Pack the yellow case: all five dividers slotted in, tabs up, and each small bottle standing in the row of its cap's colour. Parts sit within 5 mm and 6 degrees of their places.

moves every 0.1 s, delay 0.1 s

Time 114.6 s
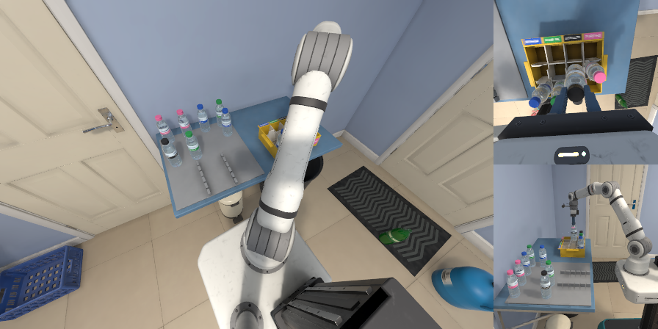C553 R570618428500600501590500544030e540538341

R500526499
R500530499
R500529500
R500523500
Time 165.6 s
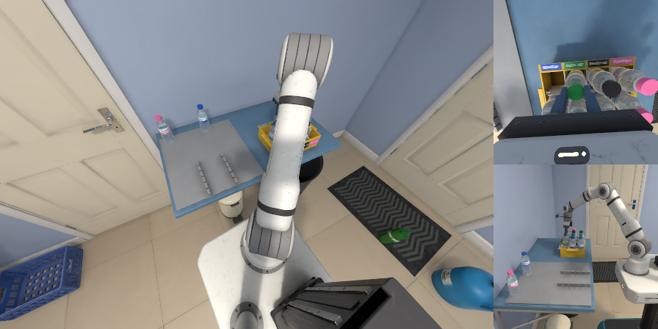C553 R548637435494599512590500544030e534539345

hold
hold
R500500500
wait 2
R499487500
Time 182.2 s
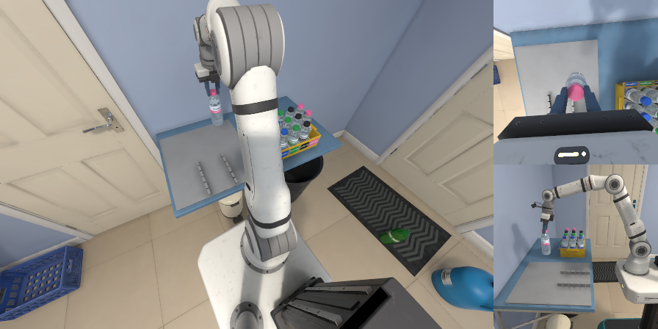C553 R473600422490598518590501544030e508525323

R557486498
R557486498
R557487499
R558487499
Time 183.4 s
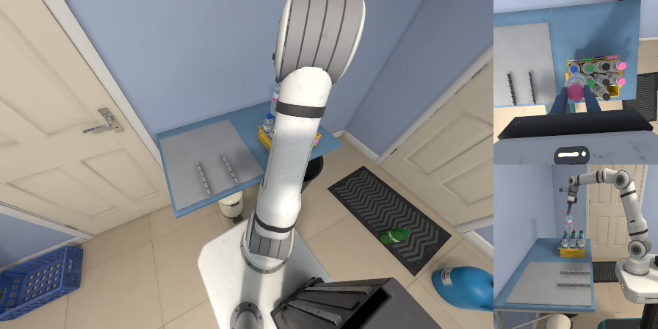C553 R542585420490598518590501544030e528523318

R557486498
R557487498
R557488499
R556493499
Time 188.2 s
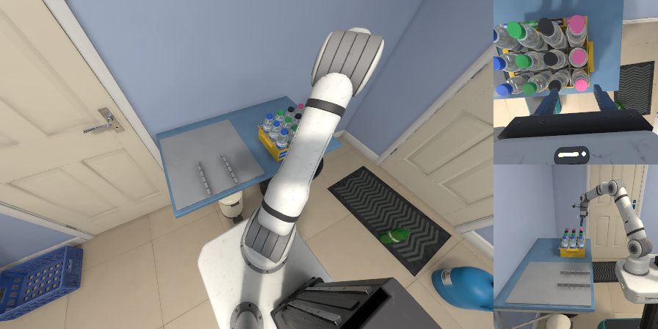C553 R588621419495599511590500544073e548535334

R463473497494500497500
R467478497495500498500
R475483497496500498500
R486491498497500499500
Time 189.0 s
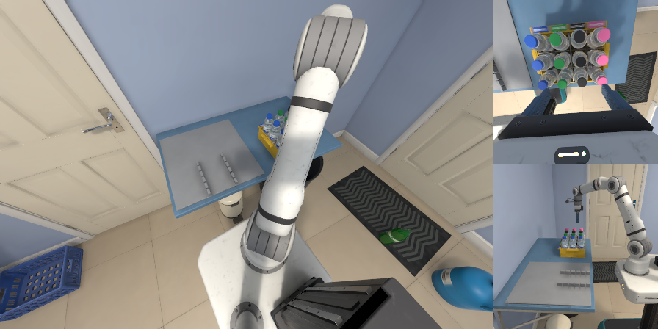C553 R570607417500600500590500544100e538531331

hold
hold
hold
hold
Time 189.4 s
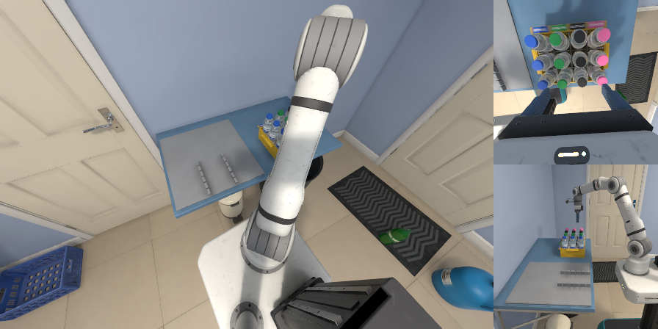C553 R570607417500600500590500544100e538531331

hold
hold
hold
hold
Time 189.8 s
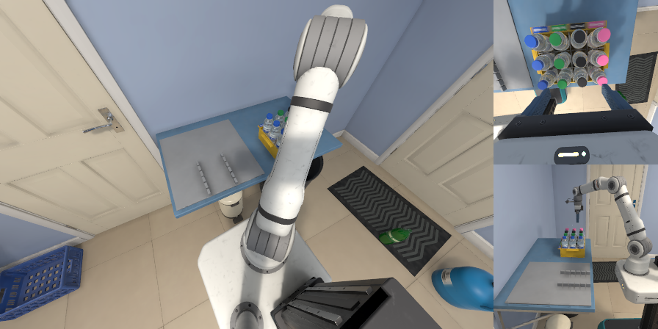C553 R570607417500600500590500544100e538531331

done
